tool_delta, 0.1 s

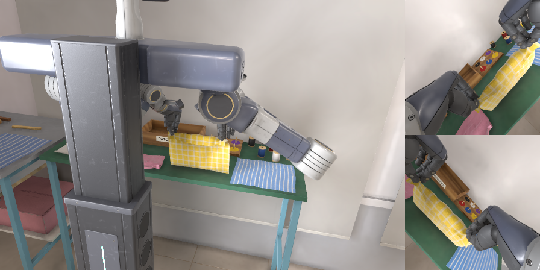R 89 453 1032, 3 99 14, -4 -14 99, 0, tips 15 37 123, 21 44 124, 4 47 125, -13 47 122, -28 49 109. L -94 454 1077, 3 99 14, -47 14 -87, 0, tips 15 -32 124, 19 -46 124, 4 -43 123, -13 -47 121, -28 -49 110. Base. Camera 631, 1 40 92, 100 -4 0

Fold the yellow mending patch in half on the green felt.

R498505477496499500500t503512496i498493497m500496498r500500500l500500500 L499495476504499500500t502483495i501508497m500501499r500500500l500500500 B500500500
